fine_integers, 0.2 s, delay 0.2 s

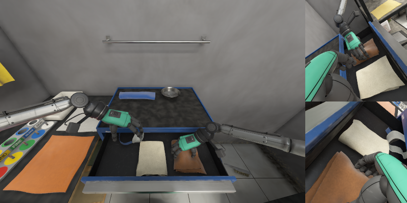R 349 -165 24, -9 0 -100, -1 100 0, 80, tips 15 -1 125, 21 94 126, 4 94 126, -12 90 121, -27 91 109. L 348 106 200, -7 -15 -99, -7 99 -14, 95, tips 15 8 124, 21 -102 125, 4 -102 126, -13 -102 121, -28 -100 105. Base. Head 0 36. Camera 100 1 580, 79 0 -61, 0 -100 0
34923,-16476,2401,135,-30534,34,8035,1508,-129,12489,2102,9375,12579,418,9436,12568,-1214,9022,12131,-2725,9116,10851,34809,10597,19999,1063,-30536,2199,9547,1532,845,12420,2095,-10204,12528,422,-10201,12557,-1299,-10228,12137,-2796,-9995,10470,0,0,0,-11,6294

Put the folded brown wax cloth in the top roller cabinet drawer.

34819,-16731,2172,134,-30509,-68,8401,1499,-435,12488,2103,9621,12579,418,9637,12568,-1215,9250,12182,-2775,9416,10751,34848,10550,19995,1064,-30534,2192,9532,1531,828,12367,2088,-10150,12489,397,-10261,12538,-1294,-10232,12132,-2820,-10127,10388,-17,-5,-4,-31,6291
